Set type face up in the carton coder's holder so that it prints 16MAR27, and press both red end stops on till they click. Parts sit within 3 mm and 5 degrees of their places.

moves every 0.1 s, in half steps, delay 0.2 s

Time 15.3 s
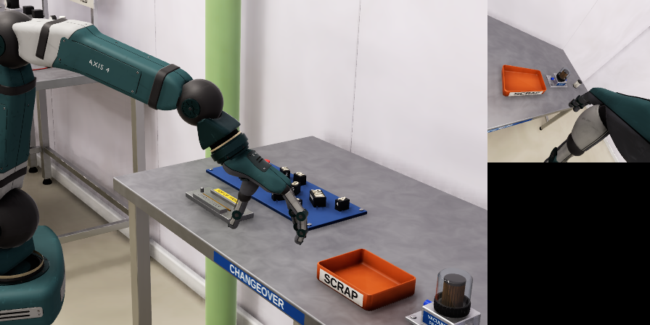C520 R512640559500600501594500465096t515488623i521606624m504606625e402570595

hold
Rm500498500
Ri498500500m500481499
Ri496500500m500456485
Ri495500500m501444462
Rm502457456
Ri498500500m502481467
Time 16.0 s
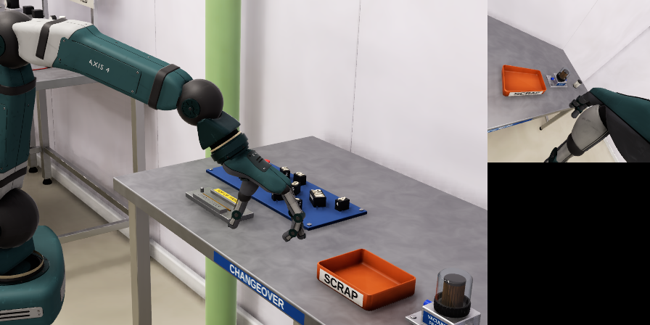C520 R512640559500600501594500465081t515488623i518606624m504563611e402570595

Rm501495486
Rm501499493
Rm500500495
R500500504
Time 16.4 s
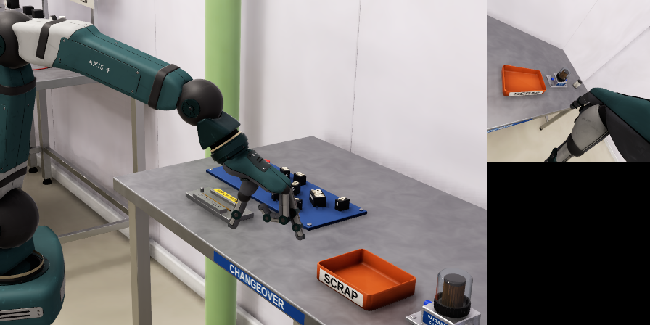C520 R512640559500600501594500465072t515488623i516605624m506543577e402570595

R499500513500498500500
R497500535501494503500
R496500567503490503500
R494500596505484504500
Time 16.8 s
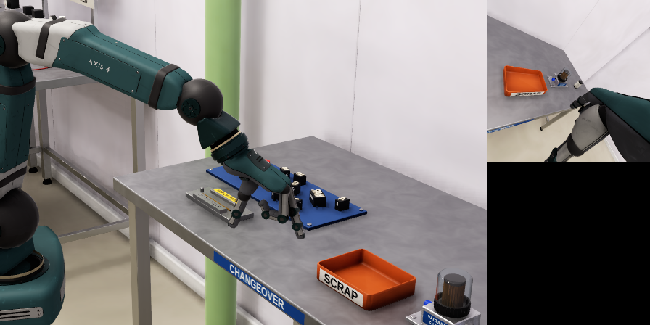C520 R512640562500600501594501466072t515488623i516605624m506544574e402570595

R492500617506480507500
R490500629506478507500
R490500633507478505500
R489498637506476502500
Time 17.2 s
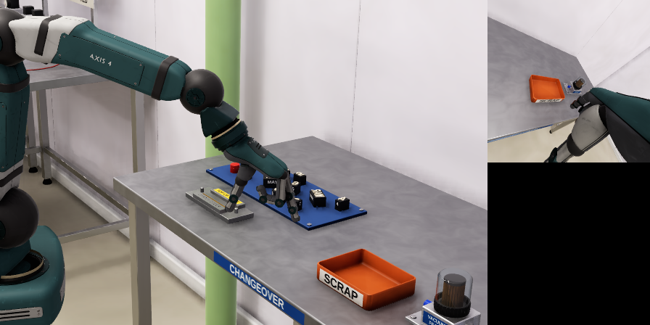C520 R510640586495600505598505481072t515488623i516605624m506544574e398569598

R487500636506476502500
R484500637506476502500
R484498637506476502500
R482498639506476500500
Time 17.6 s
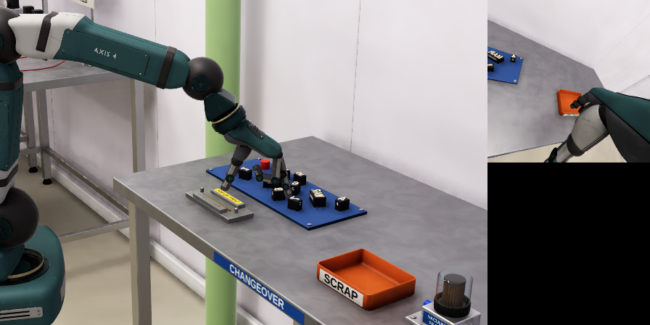C520 R508640612493600507600507498072t515488623i516605624m506544574e396569599

R482498639507476498500
R480498638507476498500
R478496637507476498500
R476498638508476497500
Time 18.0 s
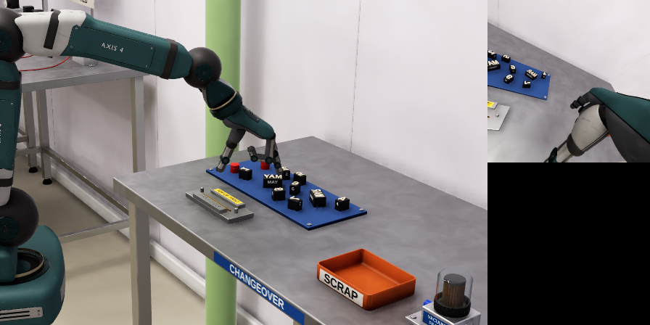C520 R505639638492599509599506515072t515488623i516605624m506544574e397569600

R474498638508478495500
R473498627510480495500
R477498613508482497500
R481496585508488497500
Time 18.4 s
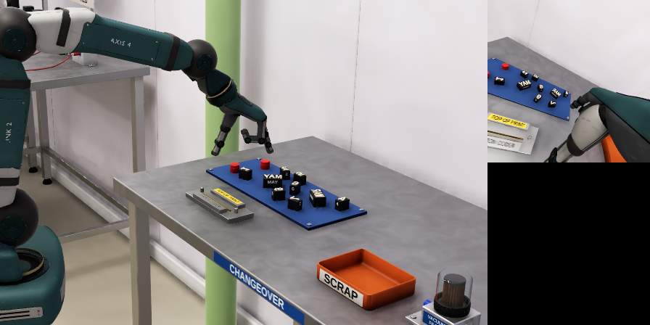C520 R501639664493599513595502530072t515488623i516605624m506544574e401570603

R486498555505492498500
R492498527
R498500512
hold
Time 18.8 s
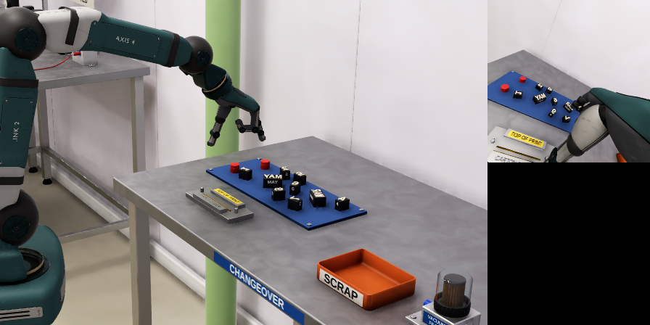C520 R499638673494599515594500535072t515488623i516605624m506544574e403570605

hold
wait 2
R504500501t500507501i499494501
R512500502502502501500t500512501i499489501
R533500508502506501500t500514501i500487501
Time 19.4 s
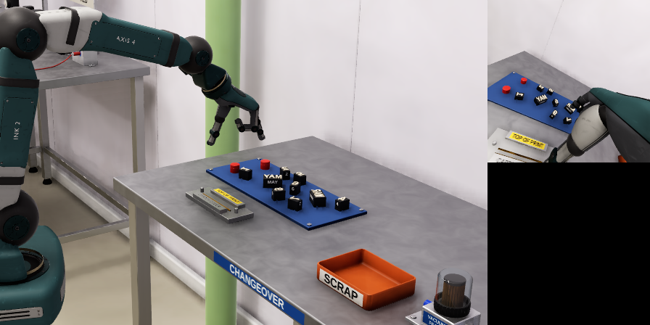C520 R499639674494599515594500535070t515489623i516604624m506544574e403570605

R555506512504508501500t500513500i500487500
R579520517504510501500t500512500i500487500
R594536518504512500500i500493500
R602558519506514500500t500510500i500491500m500500499
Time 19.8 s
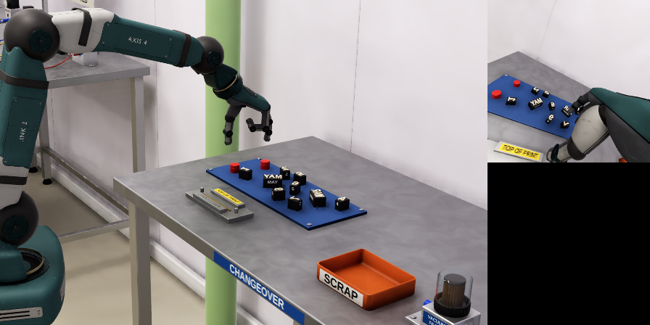C520 R512641676494598517596501529042t515507624i515585625m506544574e412572610

R602574519506514500500t500504500i500495500m500500501
R602586519506512500500t500504500
R598588518504512500500t500507500i500492500m500499500
R588580516504510500500t501518497i502482497m500500497
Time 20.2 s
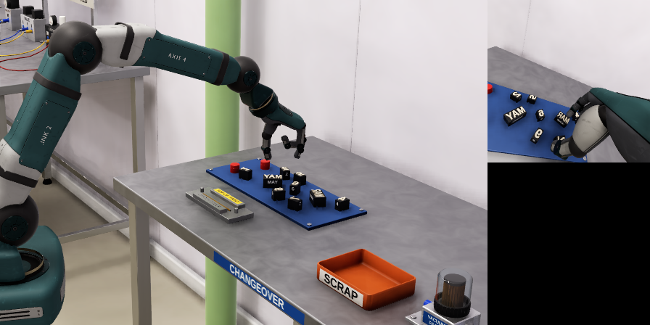C520 R532656681495598521598501520033t515514624i515579625m506544575e430581619

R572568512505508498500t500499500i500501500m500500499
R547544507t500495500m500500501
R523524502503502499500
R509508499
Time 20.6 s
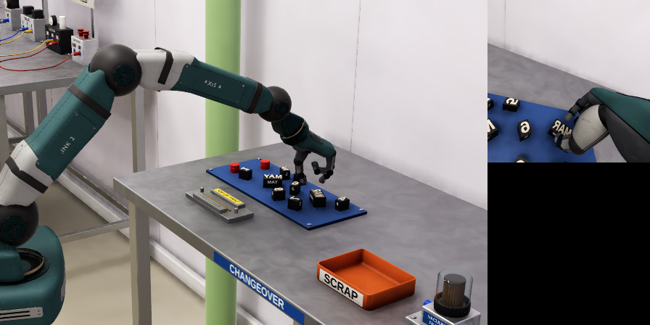C520 R545668683496597524599500516028t515517624i515577625m506543574e444591624

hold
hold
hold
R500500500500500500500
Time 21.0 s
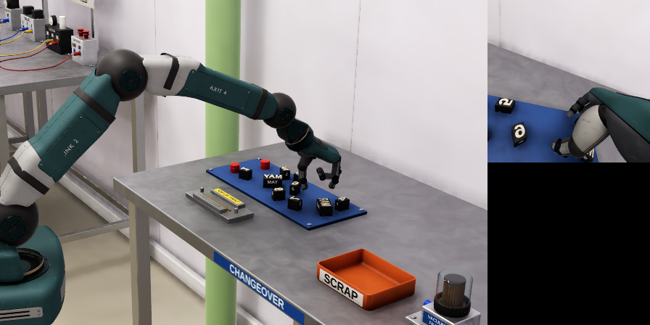C520 R546669683496597524599500515031t515515624i515579625m506543574e445592625

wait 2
R499494497
R501490492500502500500
R503488475500504500500
R504490456500508500500
R503496446500510500500
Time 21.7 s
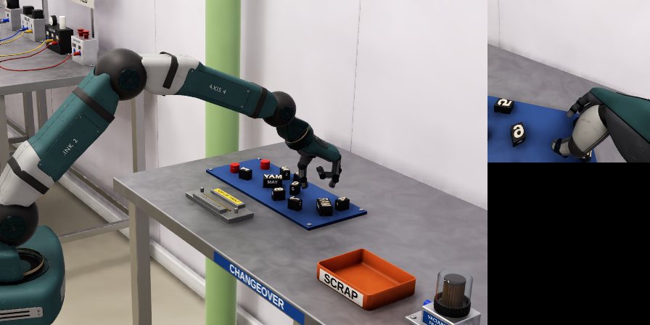C520 R546667680496597524599500514031t515515624i515579625m506543574e444591624

R504506444500510500500
R505512459
R503510475500504500500
R502506488
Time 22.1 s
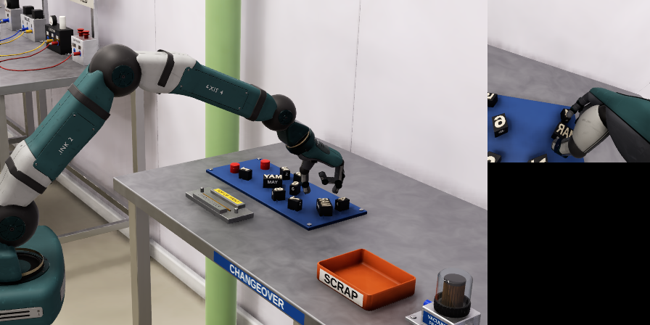C520 R547668671498597525600500508031t515515624i515579625m506543574e443589620

hold
hold
hold
hold
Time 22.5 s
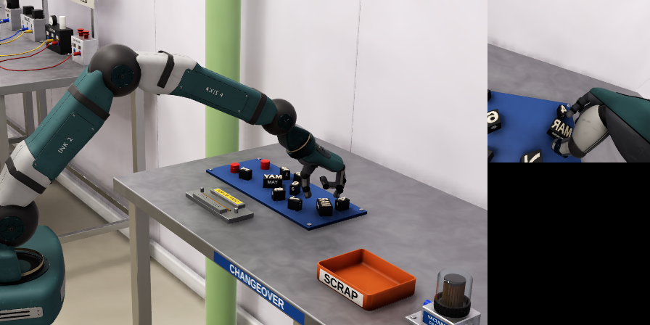C520 R547669670498597525600500507031t515515624i515579625m506543574e443589619

R506510500498496499500t500506500i500495500
R513522501494494500500
R510528502
R504524501498498499500t499500500i500499500
R500514500t500507499i501492499m500500498
Rt501518496i502481496m500500497
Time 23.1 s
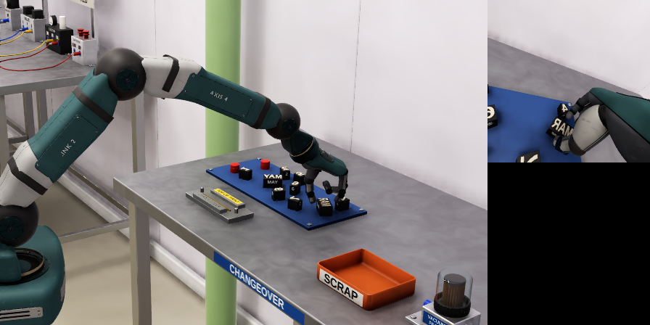C520 R549673670497598522599501510023t515521624i515574625m506543574e445591620

Rt503530491i504471490m500500497
Rt500500501i499500500m500500501
Rt500493502i499507502
Rt500493502i498508502
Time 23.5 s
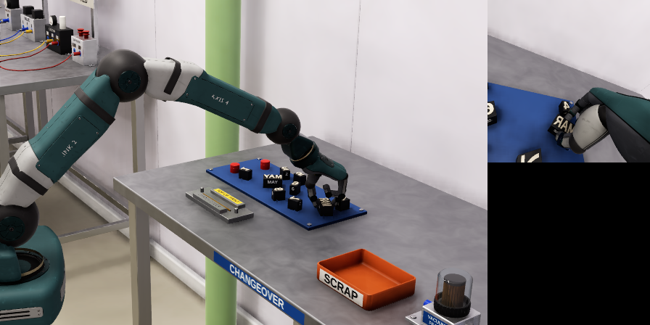C520 R549674670498598522599500510011t515528623i517565624m506543572e446591620

Rt500501500i499501500
Rt500508499i500493499m500500498
Rt500506500i500495500m500500501
Rt500505500i500496500
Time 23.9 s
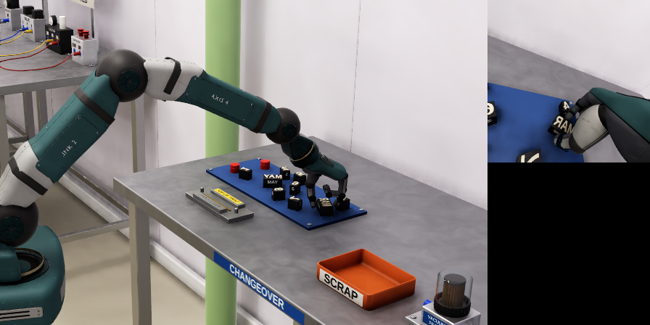C520 R549674670498598522599500510018t515524625i515571625m506543574e446591620

Rt500501500i500499500m500500501
Rt501505499i501495499m500500498
Rm500500497
Rt500507498i500493498m500500497
Rm500500497
Ri500494499m500500497
Rm500500497
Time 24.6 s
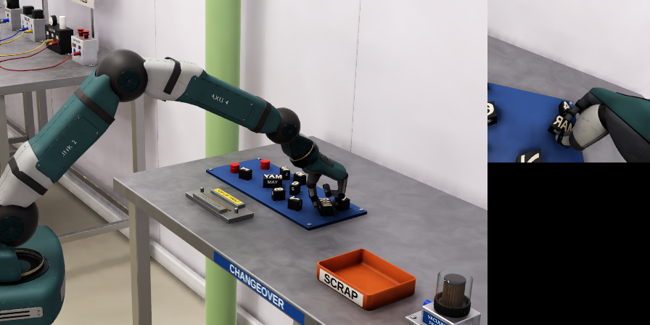C520 R549674670498598522599500510012t515528624i515567625m506543571e446591620

R500502500
R500502500496496499500m500500497
R499502502488486498500
R499502504482474497500
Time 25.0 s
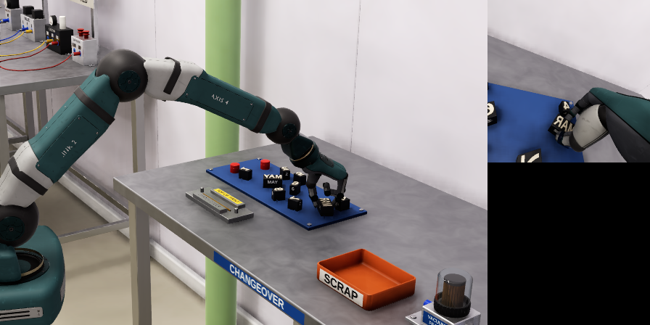C520 R549674670498598521599500511012t515528624i515567625m506543567e446591620

R500502506476468495500
R500502504475466493500
R499502504479468492500
R499502504485476494500
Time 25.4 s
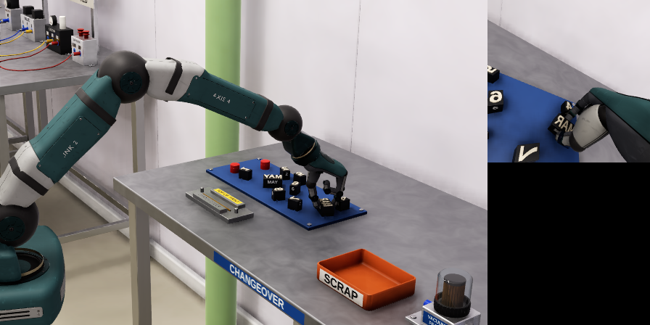C520 R549674670498600506595500532012t515528624i515567625m507543566e447593621

R499502502493488497500
hold
hold
hold
